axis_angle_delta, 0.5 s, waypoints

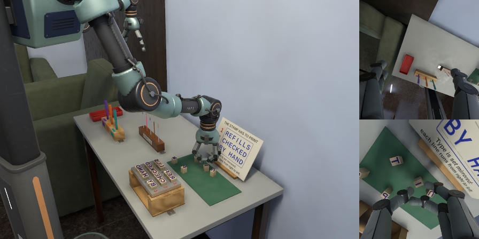R 418 -390 54, 0 0 -100, 46 -89 0, 5, tips 0 -19 146, 12 18 147, -12 -12 128. L 657 237 375, 0 0 -100, 0 -100 0, 126, tips 0 75 145, 12 -74 147, -12 -74 147. Base. Camera -433 -934 733, 70 56 -44, 62 -78 -1

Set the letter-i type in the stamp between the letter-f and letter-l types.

right position: 0.2 -0.1 -2.0; rotation: 0.03 0.00 -1.00 0.8; gripper: 0.5; thumb: 0.0 0.0 0.1; index: 0.0 0.0 0.0; middle: 0.0 0.0 0.0
left position: 0.0 0.0 0.0; rotation: 0.01 -1.00 0.00 0.1
base: 0.0 0.0 0.0
